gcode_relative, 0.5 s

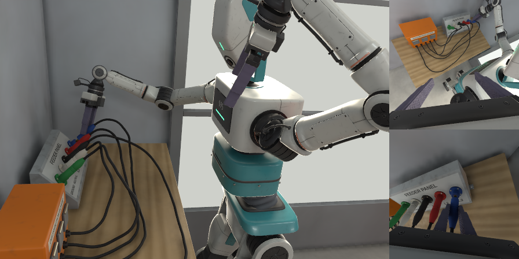R 607 -410 158, 23 28 -93, -37 -86 -35, 26. L 197 240 551, 19 -39 -90, -37 -88 30, 128. Base. Camera 464 995 751, -21 -90 -38, -98 20 8

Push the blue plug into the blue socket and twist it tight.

T1 G91 G1 X7.8 Y0.2 Z-8.0 A0.0 B0.0 C0.0 S1.2
